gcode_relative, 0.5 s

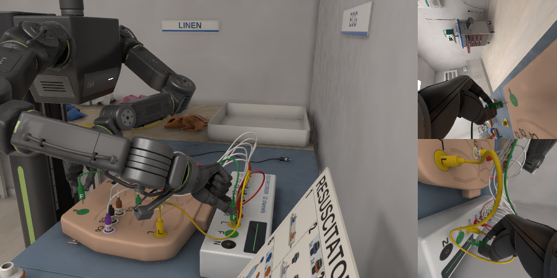R 577 -374 117, 77 13 -63, -17 99 -1, 2, tips 14 29 105, 13 50 106, 6 37 53, -8 36 47, -18 35 43. L 233 -326 97, 38 -68 -63, 87 49 0, 2, tips 14 -27 104, 13 -47 106, 6 -37 53, -8 -36 47, -18 -35 43. Base. Camera 661 -945 431, -20 93 -30, 98 22 0

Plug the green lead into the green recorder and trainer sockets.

T1 G91 G1 X-0.2 Y0.7 Z-0.5 A0.0 B0.0 C0.0 S0.0
T1 M100 (thumb) 0.0 -1.0 0.0
T1 M100 (middle) 0.1 0.0 3.2
T1 M100 (ring) 0.1 -0.2 1.4
T1 M100 (little) -0.3 -1.0 2.0
T2 G91 G1 X0.3 Y0.2 Z-1.0 A0.0 B0.0 C0.0 S0.0
T2 M100 (thumb) -0.9 6.5 2.8
T2 M100 (index) -1.0 -6.1 2.1
T2 M100 (middle) 0.0 0.2 1.3
T2 M100 (ring) 0.0 1.1 2.2
T2 M100 (little) -0.2 1.2 2.1
